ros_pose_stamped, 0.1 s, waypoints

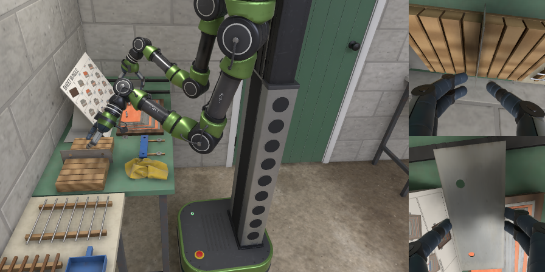R 442 -480 897, -1 1 -100, -100 8 1, 75, tips 0 -46 146, 12 46 147, -12 46 147. L 577 45 918, 61 -5 -79, 5 100 -3, 28, tips 0 23 146, 12 -22 147, -12 -22 147. Base. Camera 336 1022 1583, -16 -81 -56, -99 16 5
right_pose: {position: {x: 0.4415, y: -0.4801, z: 0.8968}, orientation: {x: 0.680, y: -0.733, z: -0.007, w: 0.003}}
right_gripper: {position: 0.0746}
right_thumb: {thumb_x: 0.0000, thumb_y: -0.0458, thumb_z: 0.1456}
right_index: {index_x: 0.0115, index_y: 0.0456, index_z: 0.1467}
right_middle: {middle_x: -0.0115, middle_y: 0.0462, middle_z: 0.1466}
left_pose: {position: {x: 0.5770, y: 0.0447, z: 0.9175}, orientation: {x: 0.022, y: 0.946, z: -0.021, w: 0.322}}
left_gripper: {position: 0.0283}
left_thumb: {thumb_x: 0.0000, thumb_y: 0.0233, thumb_z: 0.1455}
left_index: {index_x: 0.0115, index_y: -0.0224, index_z: 0.1467}
left_middle: {middle_x: -0.0115, middle_y: -0.0218, middle_z: 0.1466}
base: {forward: 0.0000, left: 0.0000, turn_left: 0.000}

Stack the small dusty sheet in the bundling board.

right_pose: {position: {x: 0.4432, y: -0.4145, z: 0.9023}, orientation: {x: 0.687, y: -0.727, z: -0.001, w: -0.001}}
right_gripper: {position: 0.0598}
right_thumb: {thumb_x: 0.0000, thumb_y: -0.0399, thumb_z: 0.1455}
right_index: {index_x: 0.0115, index_y: 0.0402, index_z: 0.1466}
right_middle: {middle_x: -0.0115, middle_y: 0.0417, middle_z: 0.1466}
left_pose: {position: {x: 0.5770, y: 0.0446, z: 0.9175}, orientation: {x: 0.022, y: 0.946, z: -0.021, w: 0.322}}
left_gripper: {position: 0.0293}
left_thumb: {thumb_x: 0.0000, thumb_y: 0.0239, thumb_z: 0.1454}
left_index: {index_x: 0.0115, index_y: -0.0223, index_z: 0.1468}
left_middle: {middle_x: -0.0115, middle_y: -0.0220, middle_z: 0.1465}
base: {forward: -0.0001, left: -0.0002, turn_left: 0.000}
